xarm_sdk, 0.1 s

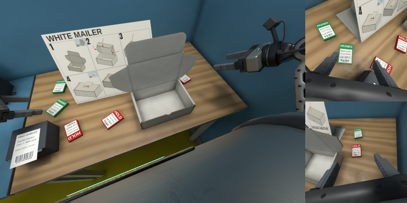R 362 -413 998, 70 30 -64, 38 -92 -2, 86. L 470 327 922, 35 -52 -78, -82 -57 1, 85. Base. Head -20 58. Camera 105 -24 1307, 50 -18 -85, -34 -94 0
right.set_servo_cartesian([362.4, -413.4, 997.6, -178.4, -50.0, 21.3])
right.set_gripper_position(662)
left.set_servo_cartesian([469.9, 327.0, 922.2, 179.1, -39.0, -54.7])
left.set_gripper_position(657)
base.move(0.0, 0.0, 0.0)
head.move(-20.0, 57.9)

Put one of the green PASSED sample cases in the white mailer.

right.set_servo_cartesian([362.5, -413.5, 997.4, -178.5, -50.1, 21.4])
left.set_servo_cartesian([491.8, 332.1, 893.9, 179.4, -32.9, -48.9])
head.move(-20.0, 57.8)
